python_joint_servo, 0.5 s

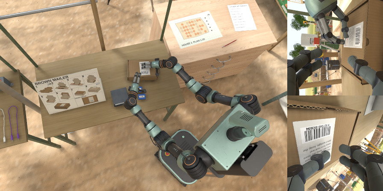R joints 38 -4 65 24 -61 -59, 757 -100 108, 63 43 -64, 28 65 71, 15, tips 0 -17 146, 12 15 146, -12 15 146. L joints 34 -4 67 61 -62 -63, 711 10 164, 50 -82 -28, -22 20 -96, 44, tips 0 31 146, 12 -30 147, -12 -30 147. Torso joints 762. Base. Camera 294 483 1601, 19 -26 -95, -70 -71 6
right.servo_j([0.664, -0.076, 1.138, 0.425, -1.063, -1.030])
right.gripper.move(0.015)
right.move_thumb(0.000, -0.017, 0.146)
right.move_index(0.012, 0.015, 0.146)
right.move_middle(-0.012, 0.015, 0.146)
left.servo_j([0.593, -0.078, 1.168, 1.064, -1.085, -1.100])
left.gripper.move(0.044)
left.move_thumb(0.000, 0.031, 0.146)
left.move_index(0.012, -0.030, 0.147)
left.move_middle(-0.012, -0.030, 0.147)
torso.move(0.762)
base.move(0.000, 0.000, 0.000)

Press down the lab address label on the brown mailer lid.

right.servo_j([0.637, -0.061, 1.114, 0.456, -1.022, -1.065])
right.gripper.move(0.014)
right.move_thumb(0.000, -0.016, 0.146)
right.move_middle(-0.012, 0.014, 0.147)
left.servo_j([0.595, -0.079, 1.163, 1.064, -1.084, -1.102])
left.move_thumb(0.000, 0.032, 0.146)
left.move_index(0.012, -0.030, 0.146)
